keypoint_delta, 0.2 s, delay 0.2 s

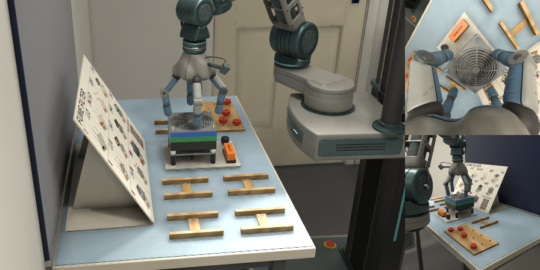R -15 556 1302, 0 100 0, -99 0 -14, 114, tips 0 -66 157, 67 0 158, 0 67 157, -67 0 158. Base. Camera 696, 1 44 90, 100 -1 0

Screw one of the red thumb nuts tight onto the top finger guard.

R548496569465500511537501490t500518500i482500500m500482500r518500500 B500500500
